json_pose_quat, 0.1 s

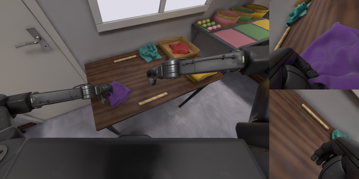R 462 -100 899, 0 -1 -100, 94 35 -1, 50, tips 13 8 104, 17 71 105, 3 71 105, -10 71 102, -23 72 92. L 440 171 775, 7 -4 -100, -86 51 -8, 0, tips 13 -30 104, 16 -42 105, 4 -40 105, -11 -38 103, -23 -40 92. Base. Head 0 58. Camera 121 0 1336, 53 0 -85, 0 -100 0
{"right": {"position": [0.462, -0.100, 0.899], "rotation": [0.000, 0.571, 0.821, -0.004], "gripper": 0.050, "thumb": [0.013, 0.008, 0.104], "index": [0.017, 0.071, 0.105], "middle": [0.003, 0.071, 0.105], "ring": [-0.010, 0.071, 0.102], "little": [-0.023, 0.072, 0.092]}, "left": {"position": [0.440, 0.171, 0.775], "rotation": [0.020, -0.496, 0.868, -0.033], "gripper": 0.000, "thumb": [0.013, -0.030, 0.104], "index": [0.016, -0.042, 0.105], "middle": [0.004, -0.040, 0.105], "ring": [-0.011, -0.038, 0.103], "little": [-0.023, -0.040, 0.092]}, "base": [0.000, 0.000, 0.000], "head": [0.002, 1.011]}

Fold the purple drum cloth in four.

{"right": {"position": [0.463, -0.099, 0.899], "gripper": 0.051, "index": [0.018, 0.071, 0.105], "little": [-0.023, 0.072, 0.091]}, "left": {"position": [0.442, 0.170, 0.771], "rotation": [0.018, -0.496, 0.868, -0.033], "thumb": [0.014, -0.031, 0.103], "index": [0.018, -0.049, 0.106], "middle": [0.003, -0.051, 0.106], "ring": [-0.012, -0.053, 0.105], "little": [-0.027, -0.053, 0.095]}, "head": [0.003, 1.010]}
